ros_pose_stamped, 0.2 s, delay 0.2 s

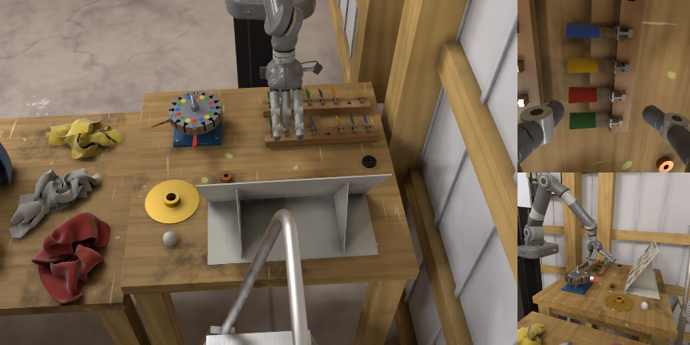R 576 112 77, 22 3 -97, 97 13 22, 83, tips 0 -54 176, 30 125 157, 0 52 178, -30 125 156. Base. Camera 1717 162 1217, -63 -7 -77, -8 100 -3
pose: {position: {x: 0.5755, y: 0.1124, z: 0.0772}, orientation: {x: 0.656, y: 0.747, z: 0.086, w: 0.072}}
gripper: {position: 0.0829}
thumb: {thumb_x: 0.0000, thumb_y: -0.0540, thumb_z: 0.1757}
index: {index_x: 0.0303, index_y: 0.1246, index_z: 0.1568}
middle: {middle_x: 0.0000, middle_y: 0.0522, middle_z: 0.1781}
ring: {ring_x: -0.0303, ring_y: 0.1252, ring_z: 0.1563}
base: {forward: 0.0000, left: 0.0000, turn_left: 0.000}

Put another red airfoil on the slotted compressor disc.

pose: {position: {x: 0.5745, y: 0.1154, z: 0.0615}, orientation: {x: 0.660, y: 0.743, z: 0.088, w: 0.075}}
gripper: {position: 0.0837}
thumb: {thumb_x: 0.0000, thumb_y: -0.0549, thumb_z: 0.1757}
index: {index_x: 0.0303, index_y: 0.1250, index_z: 0.1567}
middle: {middle_x: 0.0000, middle_y: 0.0525, middle_z: 0.1781}
ring: {ring_x: -0.0303, ring_y: 0.1253, ring_z: 0.1562}
